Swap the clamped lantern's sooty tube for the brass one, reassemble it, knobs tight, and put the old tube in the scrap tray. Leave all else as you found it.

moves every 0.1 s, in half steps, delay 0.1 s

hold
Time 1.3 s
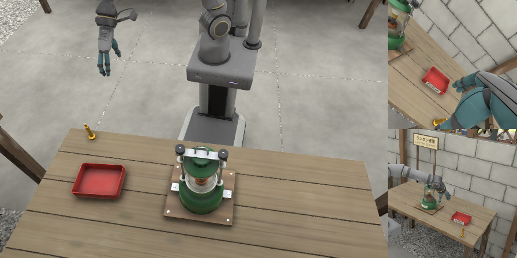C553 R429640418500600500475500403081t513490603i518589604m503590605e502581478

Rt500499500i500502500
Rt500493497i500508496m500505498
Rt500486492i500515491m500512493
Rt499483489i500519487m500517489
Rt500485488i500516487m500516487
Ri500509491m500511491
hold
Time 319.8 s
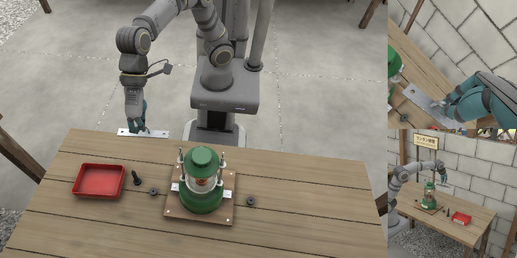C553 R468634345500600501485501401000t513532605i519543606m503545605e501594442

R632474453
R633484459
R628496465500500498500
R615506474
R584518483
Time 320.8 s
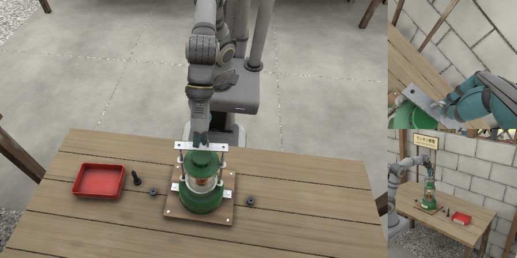C553 R502635335501600501485501401000t513532605i519543606m503545605e510593439

hold
R498500500500502498500
R498502498502506498500
R498504498501508496500
R497504496501510496500
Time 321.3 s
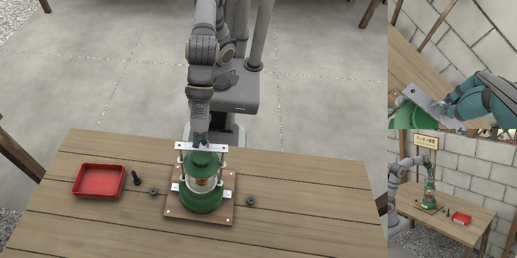C553 R502636335502600501483501402000t513532605i519543606m503545605e509593439

R498504498501510496500
R500502498501510496500
hold
hold
hold
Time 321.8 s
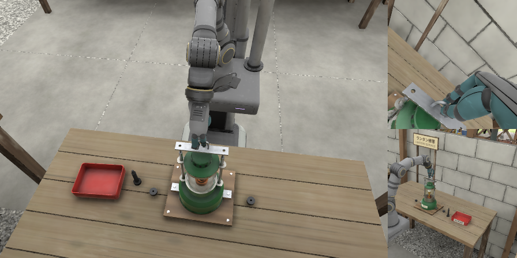C553 R502636335504600502477503403000t513532605i519543606m503545605e509593438

R498500500
hold
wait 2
R500504498
R500508498
R498512498
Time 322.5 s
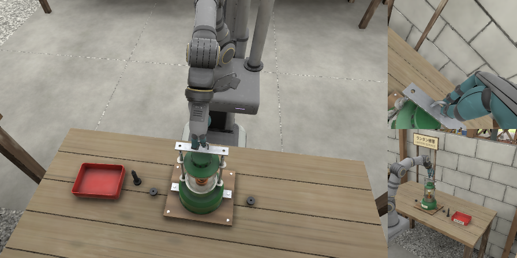C553 R502637335504600502477503403000t513532605i519543606m503545605e509593438

R498514500
hold
hold
hold
hold
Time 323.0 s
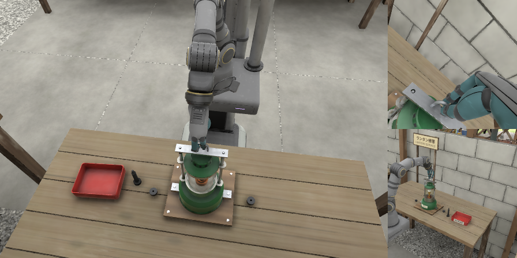C553 R502639335505600502477503403000t513532605i519543606m503545605e509593438

R500510500e492504499
R500520500502498500500
R498528500
R498524498
R498516498
hold
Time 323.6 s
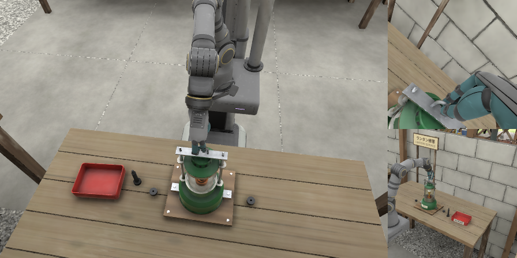C553 R502643335505600503478503403000t513532605i519543606m503545605e508594438

R500502500
hold
hold
Rt501505499i499497499m500499500
Rt500499500i500499500m500499500
Ri500501500m500501500
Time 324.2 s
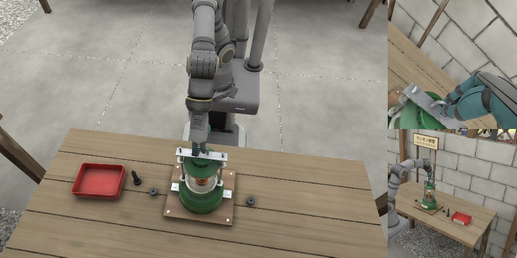C553 R502644335505600502478503403001t513531606i518543606m503545606e508594438

Rt500499500i500502501m500502500
Rt500499500i500503501m500503500
Rt500498500i500504501m500504500
Rt500493499i500511500m500508500
Rt500492499i500511499m500508500
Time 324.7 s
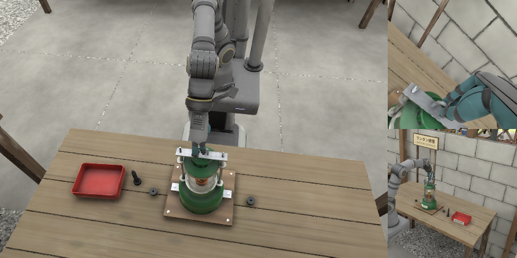C553 R502644335505600502478503403009t513527606i518548607m503550605e508594438

Rt500495499i500509499
Ri500504499
hold
hold
R498490500i499500500
R498470500
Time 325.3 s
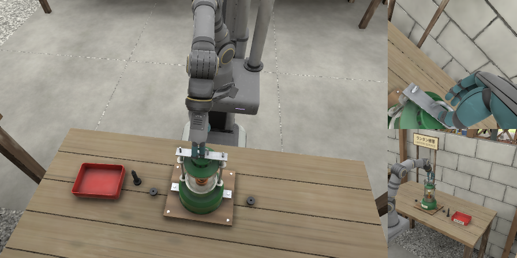C553 R502644335505600503478503403021t513523605i518556606m503556606e508594438

R496454499t500495500i500505500m500505500
R491448497500498500500t500493500i500508500m500508500
R473460496498492500500t500493500
R444478495498484502500
R416506495498476502500
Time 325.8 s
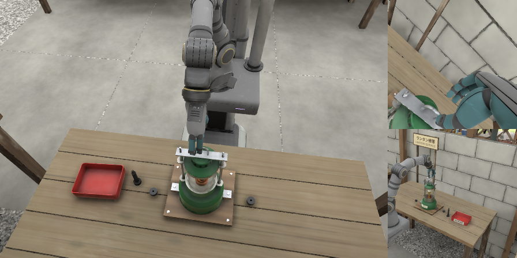C553 R498635334504600502482503402035t513516605i518563606m503563606e506594437

R398534496498472502500
R392562499498470502500
R395580501496472503500
R405596503496474503500
R416608505498478502500
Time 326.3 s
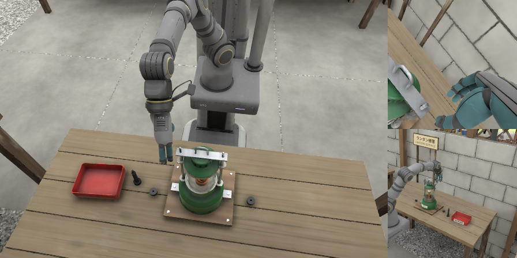C553 R479646334502600501500501400036t512515605i518564606m503564606e496599435

R428616507498480502500e431542497
R440622507498484502500e435546496
R451626508498486502500
R459630507498488502500
R466632505498490502500
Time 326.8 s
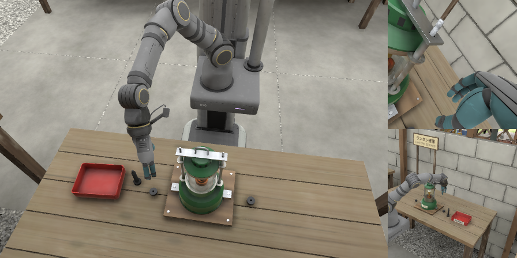C553 R465671335501600500514500401036t512515605i518564606m503564606e482608434

R474634504
R481632505500496502500
R486628504500496502500
R492612503
R496588501
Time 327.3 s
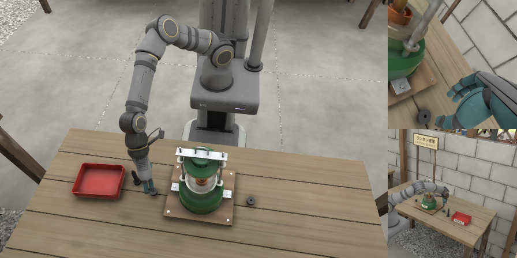C553 R460701336500600500519500402036t512515605i518564606m503564606e471622430

R498558500
R500530500
hold
hold
hold
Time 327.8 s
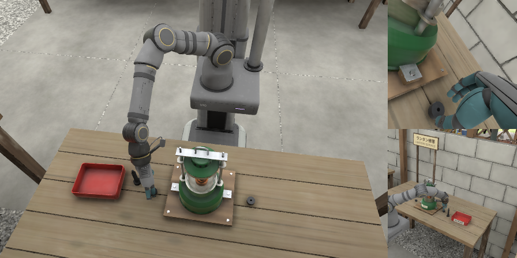C553 R459709336499600500519500402036t512515605i518564606m503564606e470625429

R500516500
R500532500500500498500
R502540500
R502536500
hold
R500510500
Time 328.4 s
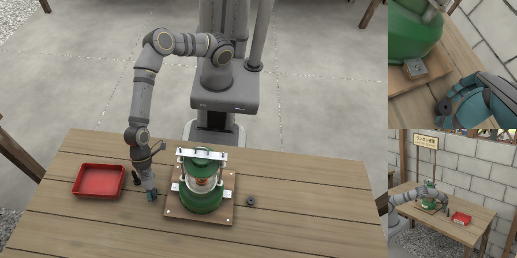C553 R460715336500600500519500402036t512515605i518564606m503564606e468629427

hold
Rt500504500i500496500m501497500
Rt500506500i500494500m501494500
Rt500506500i500494500
Rt500505500i500494500m500494500
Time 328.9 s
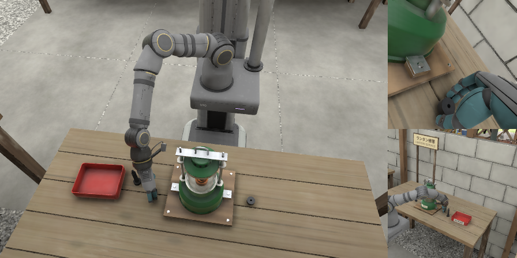C553 R460716336500600500519500402028t513519605i518559606m504560606e468630427

Rt500505500i500494500m500494500
Rt500499500i500499500m500494500
Rm500496500
Rt501506499i500495499m500499499
Rt501512497i500492498m500499498
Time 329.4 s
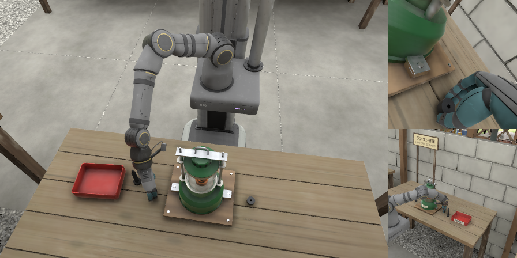C553 R460716336500600500519500402024t513519605i518556606m504554606e468629427

Rt500509498i500495499m500500499
Rm500499499
Ri499495498m500498499
Rt501508498i499494498m500497499
hold
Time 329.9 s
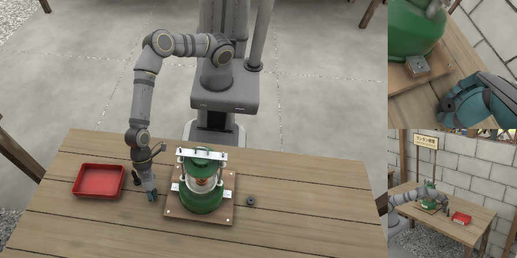C553 R460716336500600500519500402022t512521604i518555605m504555605e468630427

hold
R500476500
R500450500t501509498
R502414500500498500500
R504388499
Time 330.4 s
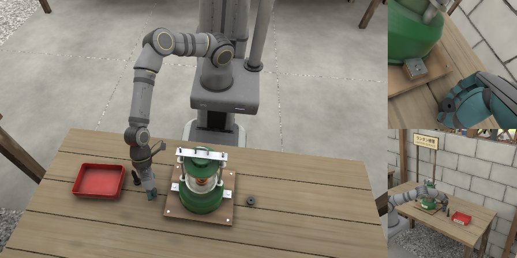C553 R460711336500600500519500402021t513521604i518555605m504555605e469626429

R508370501500496500500
R514362500500496500500i500493498
R518360499500494500500t501510498
R526358498502492500500e531454519
R532360497502490500500
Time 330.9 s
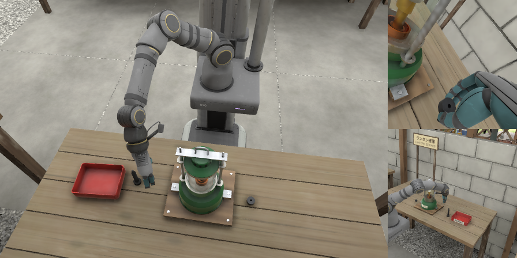C553 R462683336500600499522500402021t513521604i518555605m504555605e476613434

R536362498500488500500m500497499
R546366499500486498500
R555368499500482498500
R567374499500478498500
R573384502500474500500
